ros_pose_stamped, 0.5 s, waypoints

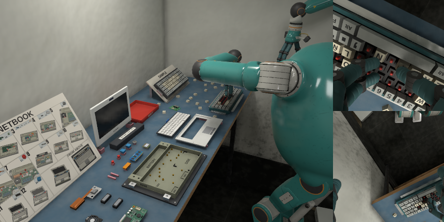R 289 -230 263, 0 0 -100, 0 100 0, 126, tips 0 -75 146, 12 74 147, -12 74 147. L 492 -39 47, 13 -9 -99, -75 64 -16, 21, tips 0 19 144, 12 -20 147, -12 -19 147. Base. Camera -483 1072 710, 72 -51 -46, -58 -81 -2
right_pose: {position: {x: 0.2885, y: -0.2301, z: 0.2635}, orientation: {x: 0.000, y: 1.000, z: 0.000, w: 0.001}}
right_gripper: {position: 0.1261}
right_thumb: {thumb_x: 0.0000, thumb_y: -0.0749, thumb_z: 0.1456}
right_index: {index_x: 0.0115, index_y: 0.0736, index_z: 0.1467}
right_middle: {middle_x: -0.0115, middle_y: 0.0736, middle_z: 0.1467}
left_pose: {position: {x: 0.4916, y: -0.0394, z: 0.0474}, orientation: {x: -0.417, y: 0.906, z: -0.069, w: 0.040}}
left_gripper: {position: 0.0212}
left_thumb: {thumb_x: 0.0000, thumb_y: 0.0187, thumb_z: 0.1439}
left_index: {index_x: 0.0115, index_y: -0.0198, index_z: 0.1470}
left_middle: {middle_x: -0.0115, middle_y: -0.0194, middle_z: 0.1467}
base: {forward: 0.0000, left: 0.0000, turn_left: 0.000}

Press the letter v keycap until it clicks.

right_pose: {position: {x: 0.2901, y: -0.2309, z: 0.2628}, orientation: {x: 0.000, y: 1.000, z: 0.000, w: 0.000}}
left_pose: {position: {x: 0.4912, y: -0.0394, z: 0.0309}, orientation: {x: -0.417, y: 0.905, z: -0.070, w: 0.040}}
left_gripper: {position: 0.0252}
left_thumb: {thumb_x: 0.0000, thumb_y: 0.0223, thumb_z: 0.1470}
left_index: {index_x: 0.0115, index_y: -0.0196, index_z: 0.1470}
left_middle: {middle_x: -0.0115, middle_y: -0.0193, middle_z: 0.1468}
base: {forward: 0.0000, left: -0.0001, turn_left: 0.000}
